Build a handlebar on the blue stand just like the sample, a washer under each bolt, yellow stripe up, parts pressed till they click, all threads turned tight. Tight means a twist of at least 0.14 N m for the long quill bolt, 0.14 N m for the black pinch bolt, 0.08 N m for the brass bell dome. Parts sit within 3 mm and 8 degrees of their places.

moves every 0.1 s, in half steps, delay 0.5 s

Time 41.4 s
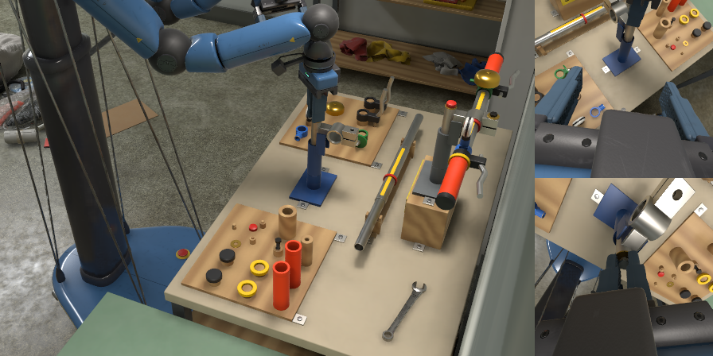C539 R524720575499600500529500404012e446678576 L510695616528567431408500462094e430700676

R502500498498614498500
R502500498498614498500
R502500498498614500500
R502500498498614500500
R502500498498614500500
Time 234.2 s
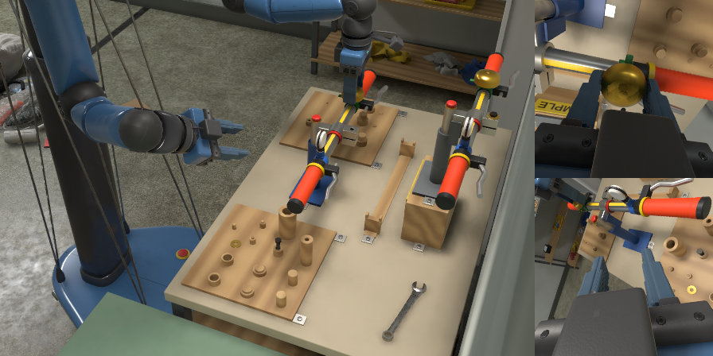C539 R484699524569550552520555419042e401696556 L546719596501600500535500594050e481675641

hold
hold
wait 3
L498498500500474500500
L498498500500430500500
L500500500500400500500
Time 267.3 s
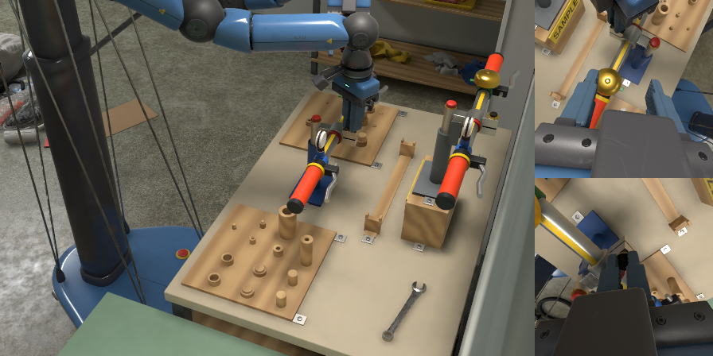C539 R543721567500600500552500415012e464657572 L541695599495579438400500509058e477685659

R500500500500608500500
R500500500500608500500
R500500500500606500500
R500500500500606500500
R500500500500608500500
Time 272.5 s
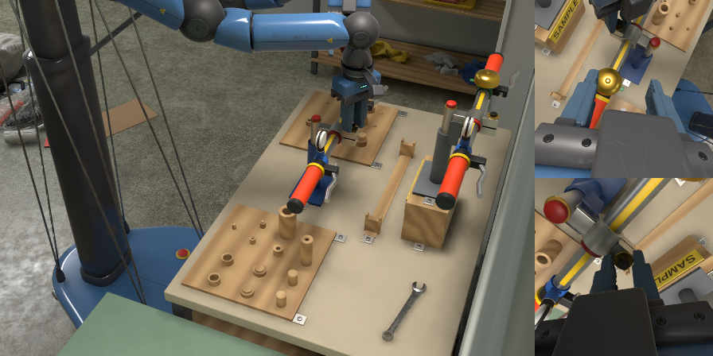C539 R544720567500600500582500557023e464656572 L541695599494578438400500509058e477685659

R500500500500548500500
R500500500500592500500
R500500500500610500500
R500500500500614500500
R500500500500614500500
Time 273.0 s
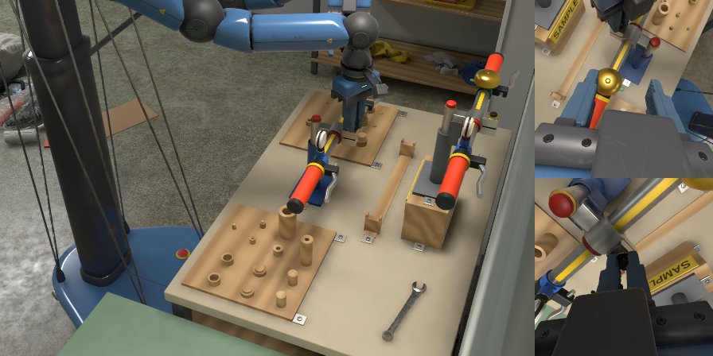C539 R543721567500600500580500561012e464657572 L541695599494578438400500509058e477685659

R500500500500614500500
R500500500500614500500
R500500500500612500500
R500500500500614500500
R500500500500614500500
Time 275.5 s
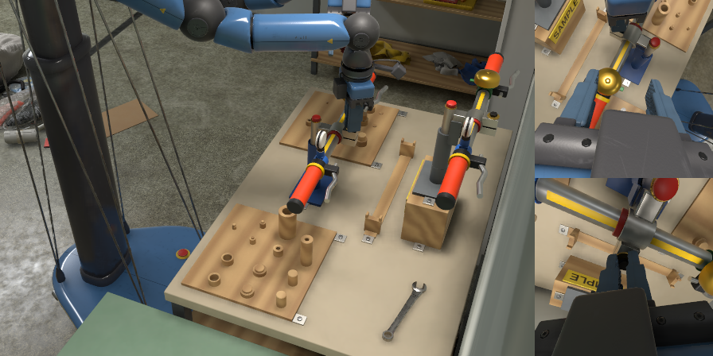C539 R543721567499600500484500599012e464656572 L541695599494578438400500509058e477685659

hold
hold
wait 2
R498498500500492500500
R498498500500452500500
R500498500500408500500
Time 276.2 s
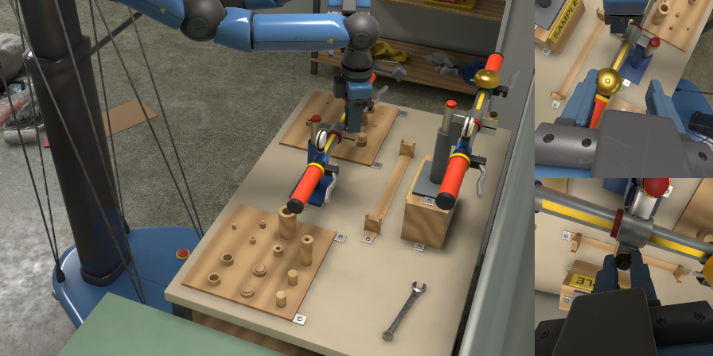C539 R543721567499600500488500599023e464656572 L541695599494578438400500509058e477685659

R500498500500390500500
R500500500500386500500
R498500500500386500500
R500498500500386500500
R500498500500386500500
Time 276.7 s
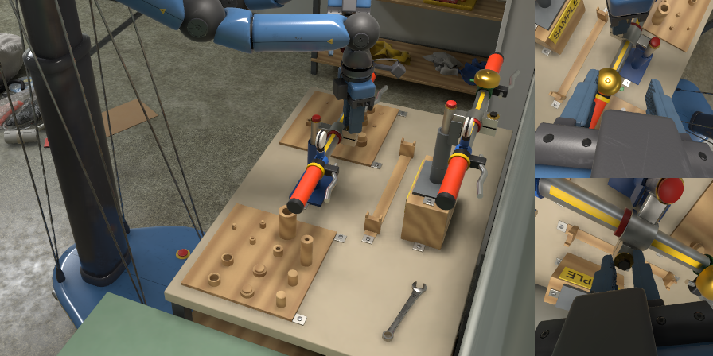C539 R543721567499600500463500593023e464656572 L541695599494578438400500509058e477685659

R498500500502388500500
R498500500500386500500
R500500500500386500500
R500500502500386502500
R500498500500386502500
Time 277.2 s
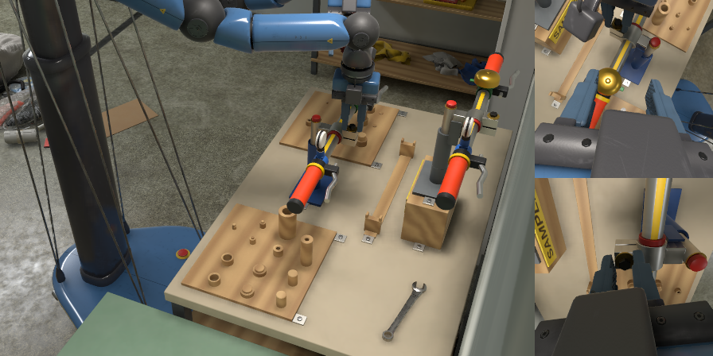C539 R544721567500600500401500510023e464656572 L541695599494578438400500509058e477685659

R500498500500388500500
R498498500500386500500
R498500500500386500500
R500498500500386500500
R500498500500386500500
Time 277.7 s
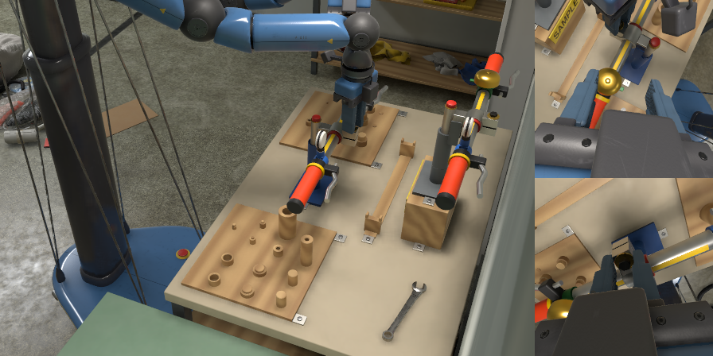C539 R543721567499600500445500416023e464656572 L541695599494578438400500509058e477685659

R500498500500386500500
R498500500500388500500
R498500500500388500500
R500500500500386500500
R500500500500386500500
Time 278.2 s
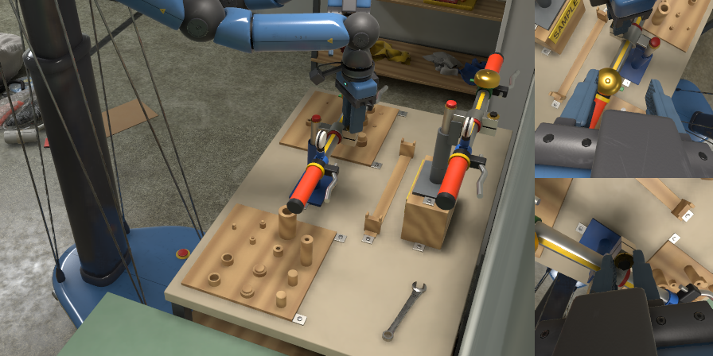C539 R543721567500600500549500413023e464656572 L541695599494578438400500509058e477685659

R498498500500386500500
R498498500500394500477
R500500500500434500500
hold
hold
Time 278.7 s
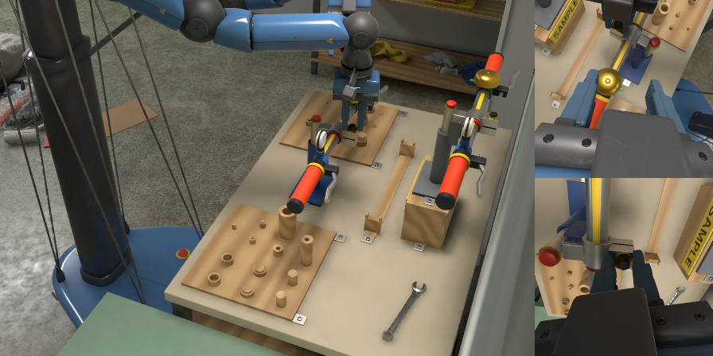C539 R543721567500600500600500503023e464657572 L541695599494578438400500509058e477685659

R500500500500500500500
hold
R500500500500508500500
R500500500500548500500
R500500502500592500500
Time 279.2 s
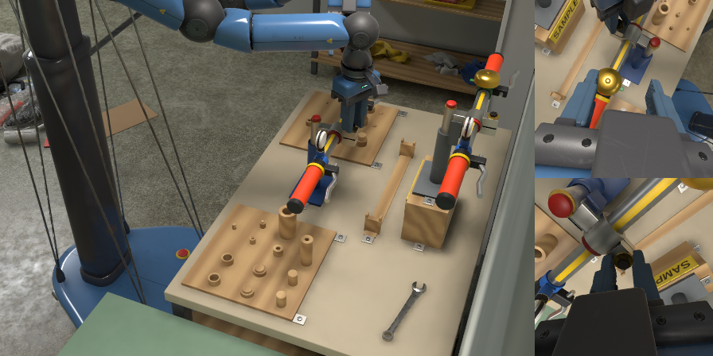C539 R543721567500600500580500560019e464657572 L541695599494578438400500509058e477685659

R500500502500610500500
R500500502500614500500
R500500500500614500500
R500500500500612500500
R500500500500614500500
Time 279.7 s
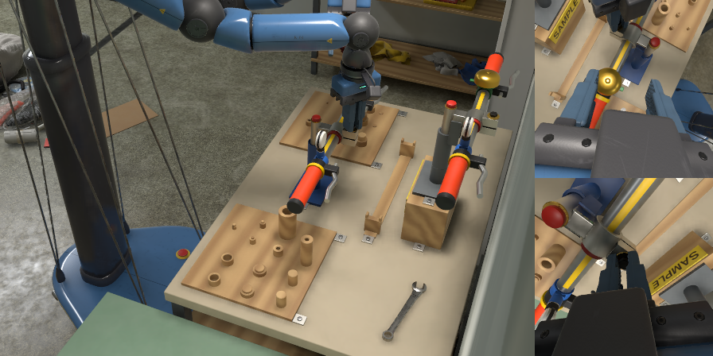C539 R543721567500600500588500547012e464656572 L541695599494578438400500509058e477685659

R500500502500614500500
R500500502500614500500
R500500500500612500500
R500500500500612500500
R500500500500614500500
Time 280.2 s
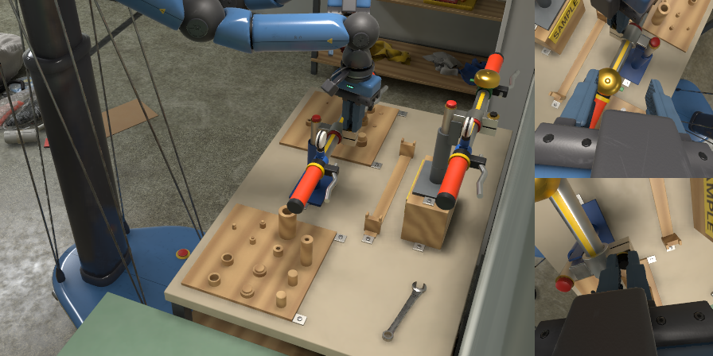C539 R543721567500600500577500436012e464656572 L541695599495578438400500509058e477685659

R500500500500614500500
R500500500500614500500
R500500500500614500500
R500500500498614500500
R500500500498614500500
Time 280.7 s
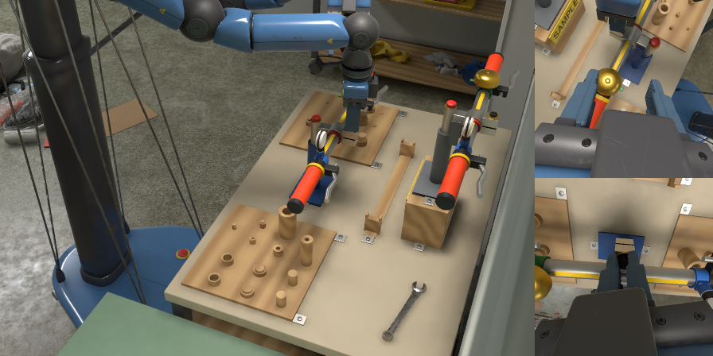C539 R543721567500600500479500402012e464656572 L541695599495578438400500509058e477685659

R500500500500614500500
R500500500500612500500
R500500500500614500500
R500500500500614500500
R500500500500614500500
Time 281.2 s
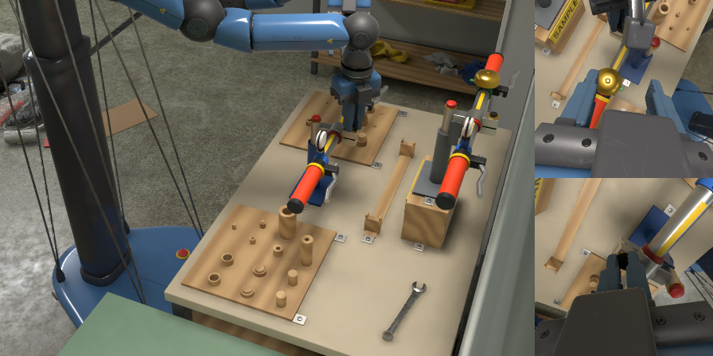C539 R543721567500600500403500474012e464656572 L541695599495578438400500509058e477685659

R500500500500614500500
R500500500500606500500
R500500500500564500500
R500500500500522500500
hold
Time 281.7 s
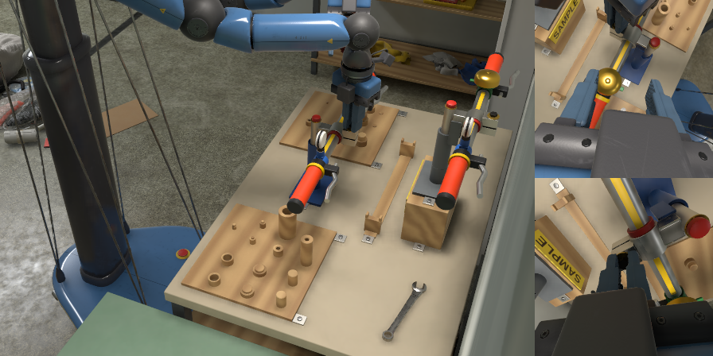C539 R543721567500600500425499566012e464656572 L541695599494578438400500509058e477685659

hold
R500500500500500500511
hold
hold
hold
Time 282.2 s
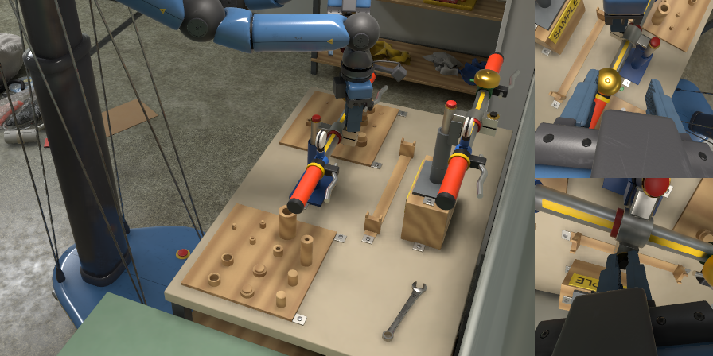C539 R543721567500600500488500599012e464656572 L541695599495578438400500509058e477685659

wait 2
R498498500500492500500
R498498500500452500500
R498498500500408500500
R500498500500390500500
R500500500500386500500
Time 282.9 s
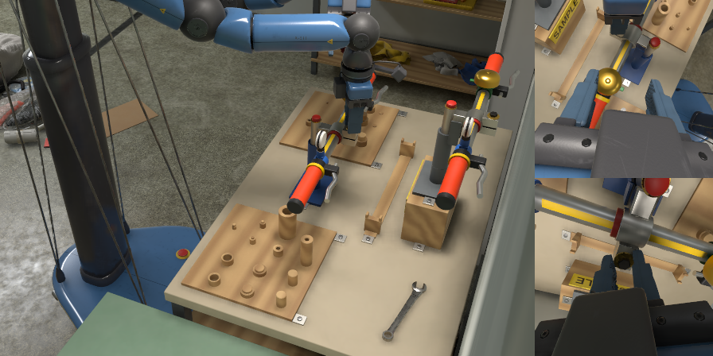C539 R544721567500600500488500599023e464656572 L541695599494578438400500509058e477685659

R500500500500386500500
R500500500500386500500
R498498500500386500500
R498498500500386500500
R500500500500386500500
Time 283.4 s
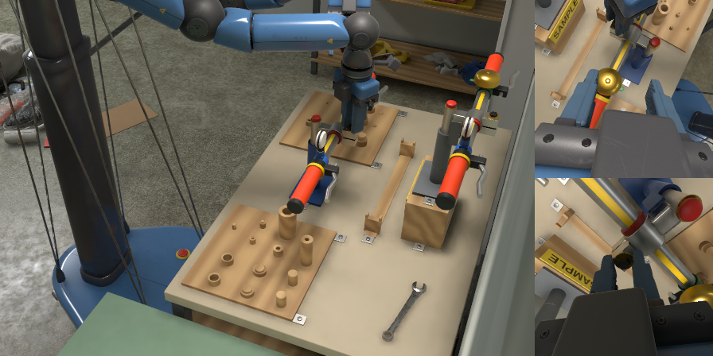C539 R543721567499600500435500576023e464656572 L541695599494578438400500509058e477685659

R500500500500388500500
R500498500500388500500
R498498500500386502500
R498500500500386502500
R500500500500386500500
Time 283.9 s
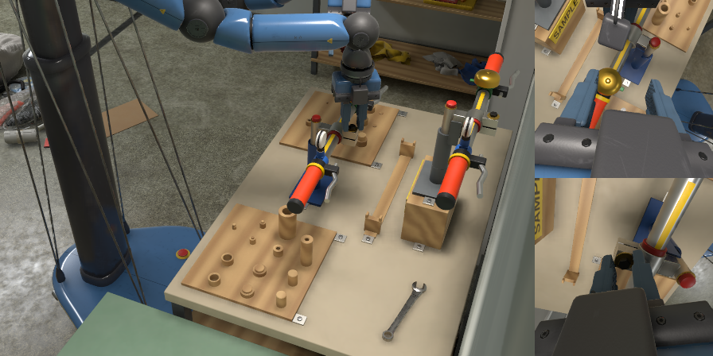C539 R543721567500600500403500477023e464657572 L541695599494578438400500509058e477685659

R500498500500386500500
R498498500500386500500
R500498500500386500500
R500500500500388500500
R500500500500388500500
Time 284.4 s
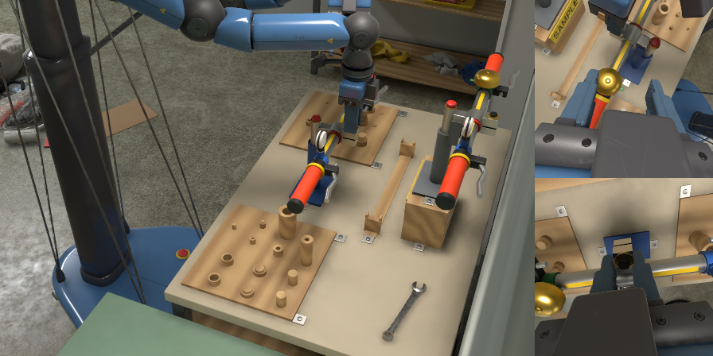C539 R543721567499600500475500403023e464656572 L541695599494578438400500509058e477685659

R498500500500386500500
R498498500500386502500
R498498500500386502500
R500498500500386500500
R500500502500394500477
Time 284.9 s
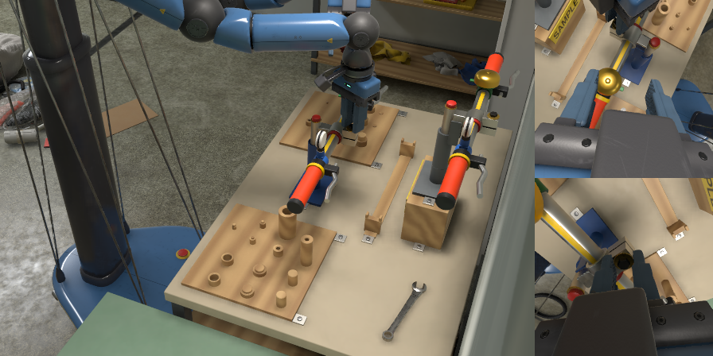C539 R544721567500600500574500433023e464656572 L541695599494578438400500509058e477685659

R500500502500436500500
R500498500500478500500
hold
hold
hold
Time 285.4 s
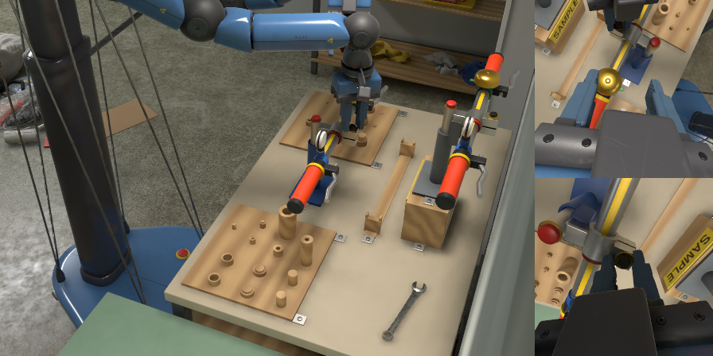C539 R543720567499600500594501535023e464656572 L541695599494578438400500509058e477685659

R500500500500508498500
R500500500500548498500
R500500500500592500500
R500500500500610500500
R500500500500614500500
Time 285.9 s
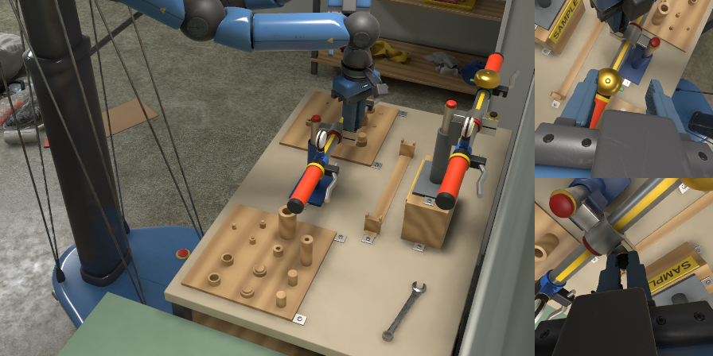C539 R543721567499600500580501561012e464656572 L541695599494578438400500509058e477685659

R500500500500614500500
R500500500500614498500
R500500500500614498500
R500500500500614500500
R500500500500612500500
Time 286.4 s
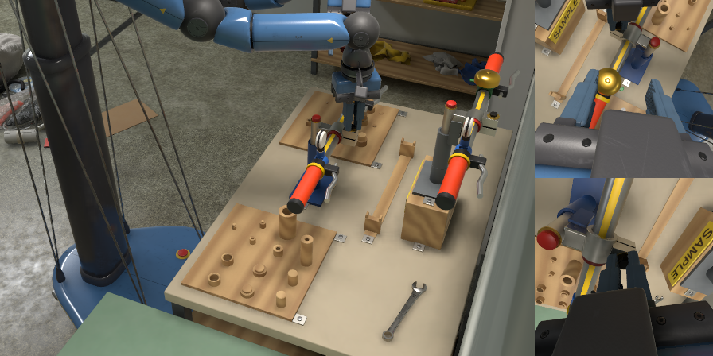C539 R543721567499600500600501507012e464656572 L541695599495578438400500509058e477685659

R500500500500612500500
R500500500500614500500
R500500500500614500500
R500500500500614500500
R500500500500614500500
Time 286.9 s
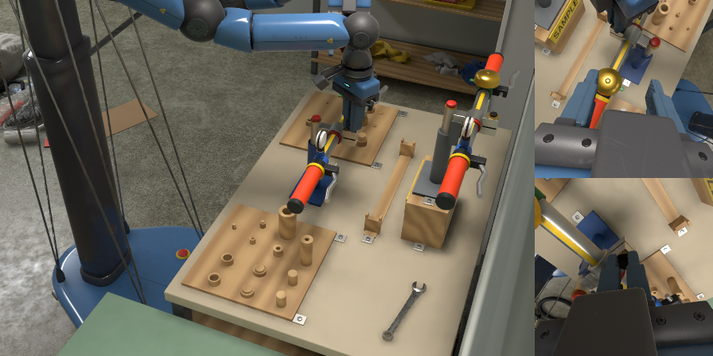C539 R543721567500600500552500414012e464656572 L541695599494578438400500509058e477685659

R500500500500614500500
R500500500500614500500
R500500500500614500500
R500500500498614500500
R500500500498614500500
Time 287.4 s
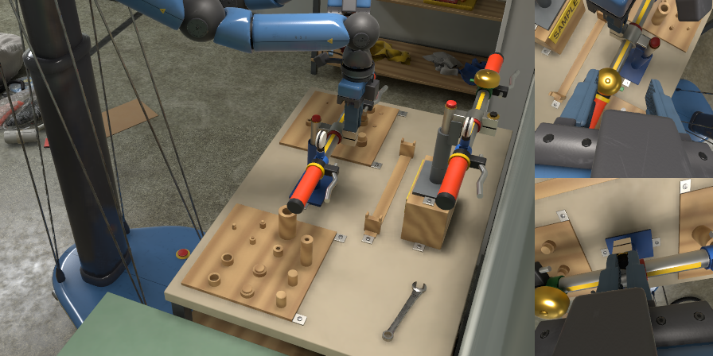C539 R543721567500600500448500414012e464656572 L541695599494578438400500509058e477685659

R500500500500614500500
R500500500500614500500
R500500500500614500500
R500500500500614500500
R500500500500606500500
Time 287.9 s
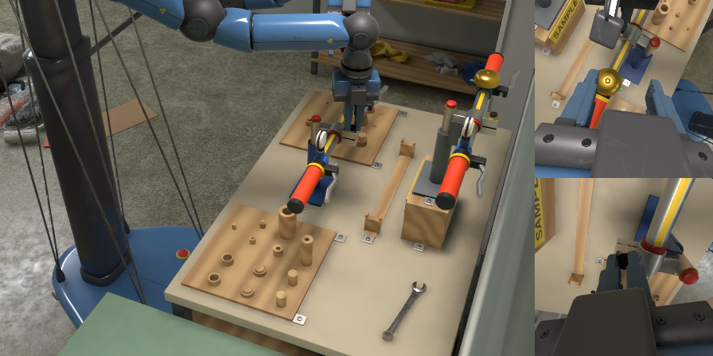C539 R543721567500600500400500507012e464656572 L541695599495578438400500509058e477685659

R500500500500564500500
R500500500500522500500
hold
hold
R500500500500500500511
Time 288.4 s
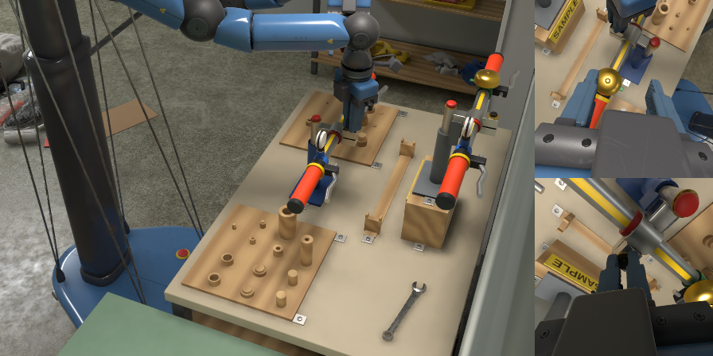C539 R543721567499600500460500592012e464656572 L541695599495578438400500509058e477685659

hold
hold
hold
R500498500500492500500
R500498500500450500500
R500498500500408500500
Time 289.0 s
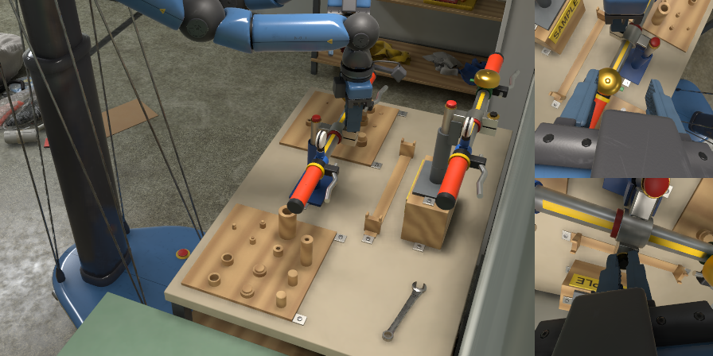C539 R543721567500600500488500599012e464656572 L541695599495578438400500509058e477685659

R498500502500390500500
R498500502500386500500
R500500500500386500500
R500498500500388500500
R500498500500388500500
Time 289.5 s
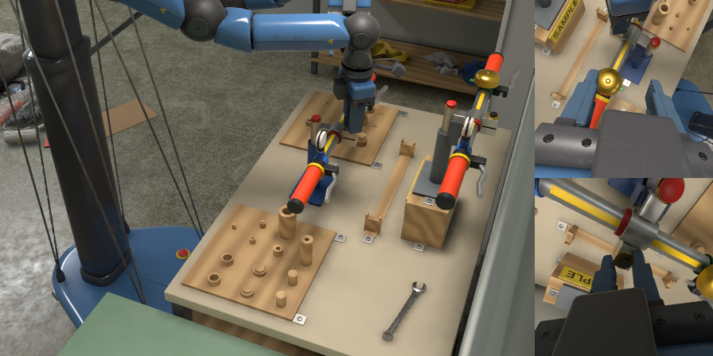C539 R543721567499600500472500596023e464656572 L541695599494578438400500509058e477685659

R498500500500386500500
R498500500502386500500
R500498500500386500500
R500498498500386500500
R498500500500386502500
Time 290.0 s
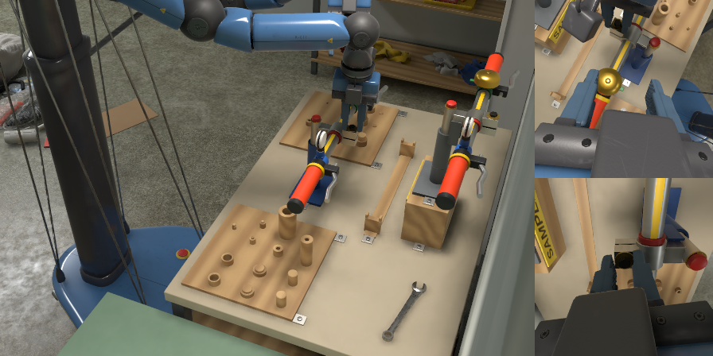C539 R543721567500600500401500511023e464656572 L541695599494578438400500509058e477685659

R498500500500388502500
R500498500500386500500
R500498500500386500500
R500500500500386500500
R500498500500386500500
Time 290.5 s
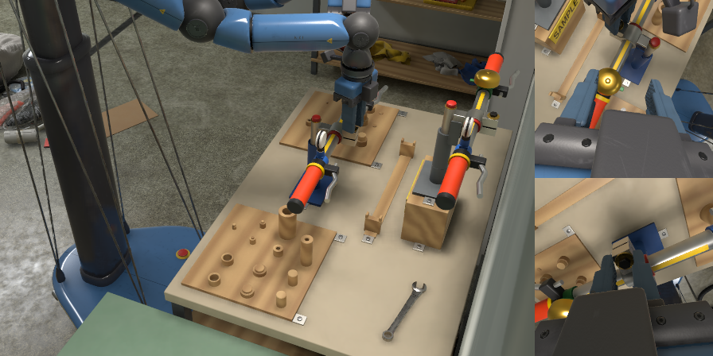C539 R543721567500600500445500416023e464657572 L541695599494578438400500509058e477685659

R500498500500386500500
R498500500500386500500
R498500500500386500500
R500498500500388500500
R500498500500388500500
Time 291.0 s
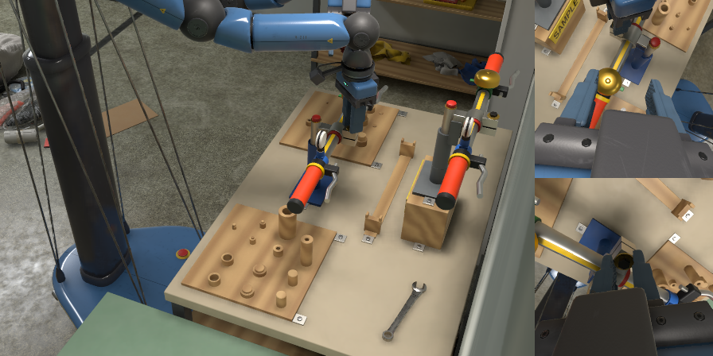C539 R543721567500600500549500413023e464656572 L541695599494578438400500509058e477685659

R500500500500386500500
R498500500500394502477
R498500500500434500500
R500498500500478500500
hold
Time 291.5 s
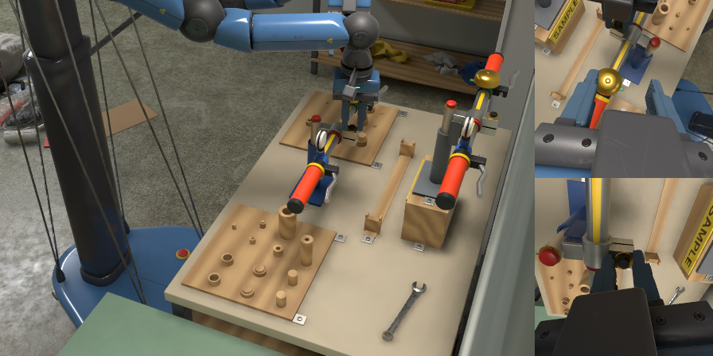C539 R543720567500600500600500503023e464657572 L541695599494578438400500509058e477685659

hold
hold
R500500500500508500500
R500500500500546500500
R500500500500588498500
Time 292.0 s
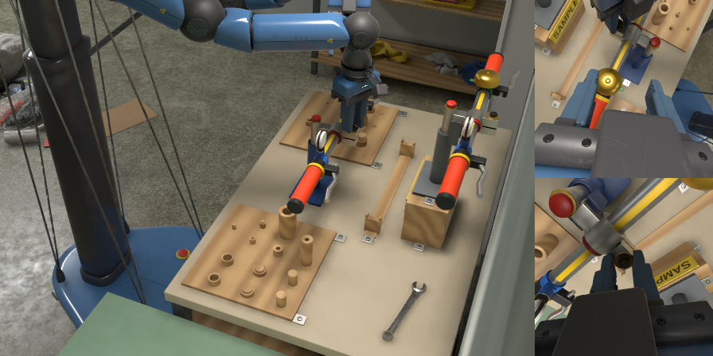C539 R543720567499600500580501560017e464656572 L541695599494578438400500509058e477685659

R500500500500606498500
R500500500500608500500
R500500502500608500500
R500500500500608500500
R500500500500608500500
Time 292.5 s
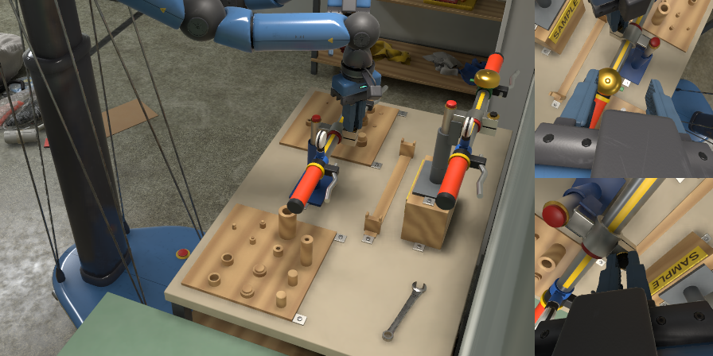C539 R543720567499600500592501539012e464656572 L541695599495578438400500509058e477685659

R500500500500608500500
R500500500500608500500
R500500500500608500500
R500500500500610500500
R500500500500610500500
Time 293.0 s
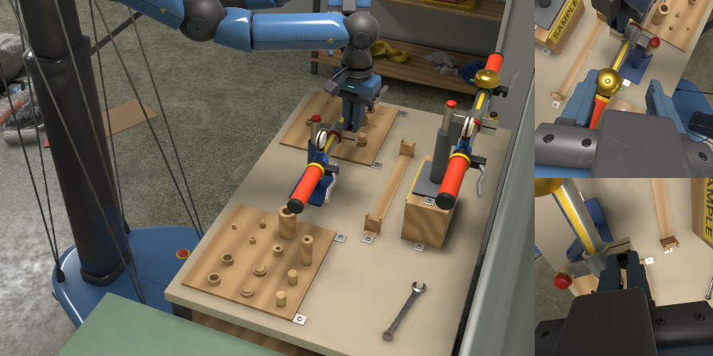C539 R543721567499600500581500441012e464656572 L541695599495579438400500509058e477685659

R500500500498608500500
R500500500498608500500
R500500500500608500500
R500500500500608500500
R500500500500608500500
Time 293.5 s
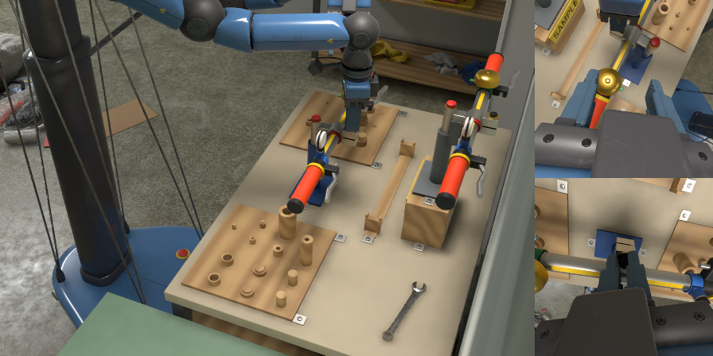C539 R543721567499600500489500401012e464656572 L541695599495578438400500509058e477685659

R500500500500610500500
R500500500498610500500
R500500500498610500500
R500500500500610498500
R500500500500604498500
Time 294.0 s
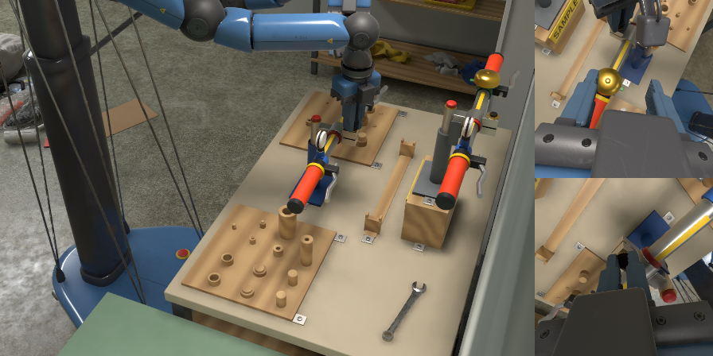C539 R543721567499600500409500459012e464656572 L541695599494578438400500509058e477685659

R500500500500566500500
hold
hold
R500500500500500500500
R500500500500500500517
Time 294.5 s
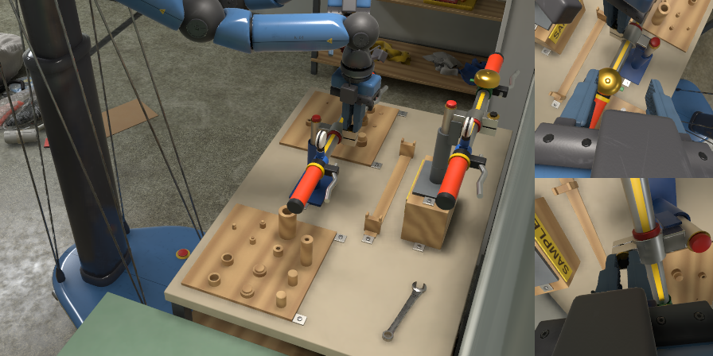C539 R543721567500600500418500557013e464657572 L541695599494578438400500509058e477685659

hold
hold
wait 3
R498496500
R498482500
R498468498500500498540
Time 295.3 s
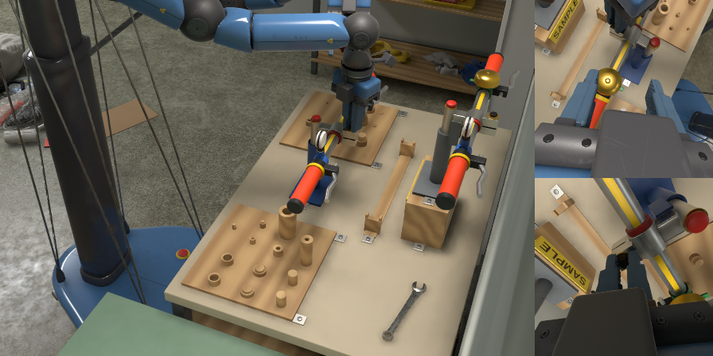C539 R543721567500600500430500572012e464656572 L541695599494578438400500509058e477685659

R495460493499502492500
R488456484500504486500
R479456479499504476500
R472456476498504470500
R466452472497506464500
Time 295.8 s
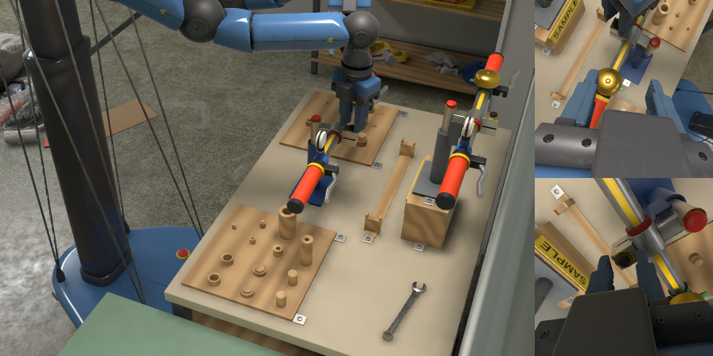C539 R543719567500600500430500572030e464657572 L541695599494578438400500509058e477685659

R460446473496506460500
R454442476496506456500
R452438474494506456500
R448438475494506456500
R450442477494506460500
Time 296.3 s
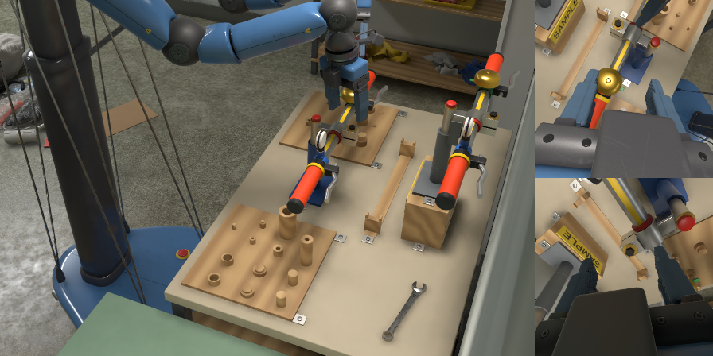C539 R539707563517598498433513573070e452671571 L541695599494578438400500509058e477685659

R461456483494506471500
R474472489496504482500
R489486495499502492500
R500496498500500498500
R502500500
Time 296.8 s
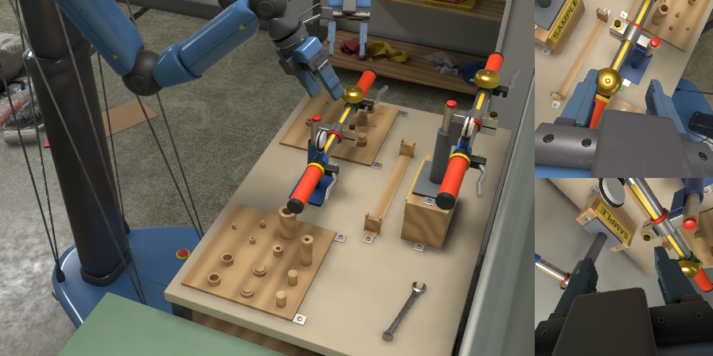C539 R527691556555583492449541575070e430689570 L541695599494578438400500509058e477685659

hold
hold
hold
hold
hold
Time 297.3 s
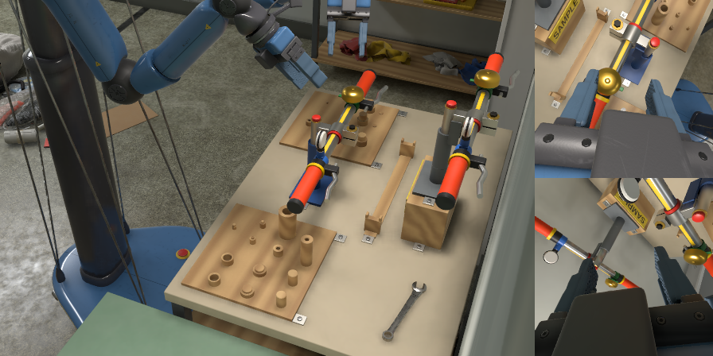C539 R520684553567573488458551575070e421693571 L541695599494578438400500509058e477685659

hold
hold
hold
hold
hold
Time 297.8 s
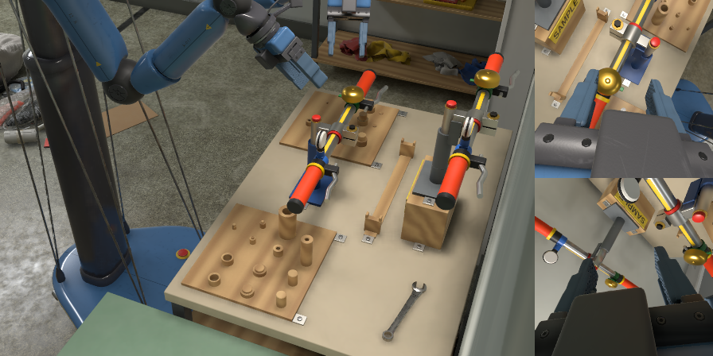C539 R520684553567573488458551575070e421693571 L541695599495578438400500509058e477685659

hold
hold
hold
hold
hold
